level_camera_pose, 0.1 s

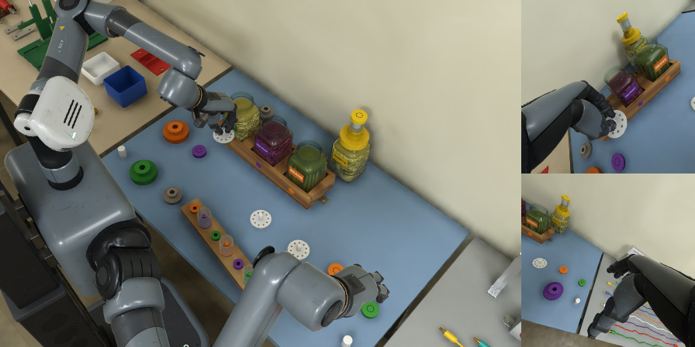R 157 877 363, 0 100 0, 81 0 59, 96, tips 17 -13 122, 29 106 123, 6 107 125, -18 107 121. L -84 1036 903, 1 100 0, -81 1 -59, 3, tips 17 -37 123, 24 -56 124, 6 -57 124, -13 -42 57. Base. Camera 1207, 1 81 59, 100 -1 0
R539719341500600500581500559096t500500500i500500500m500500500r500500500 L479759476501600500419501441003t500500500i500500500m500500500r500500500 B500500500

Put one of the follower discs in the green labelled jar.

L482751485501600500419501441000t501491497i500504499m500504498r500501500
